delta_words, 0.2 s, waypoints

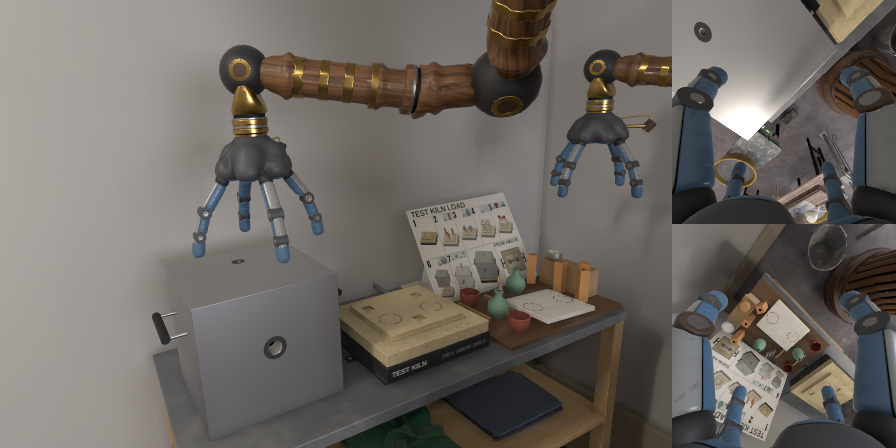R 637 237 1143, 0 100 0, -89 0 -45, 195, tips 0 -110 179, 109 0 179, 0 109 179, -109 0 179. L -146 225 786, 0 100 0, 89 0 45, 195, tips 0 110 179, 110 0 179, 0 -110 179, -110 0 179. Base. Camera 600, -1 26 97, 100 5 0

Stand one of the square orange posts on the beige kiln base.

R away 1 tipaway 0 L away 1 tipaway 0 B489495522
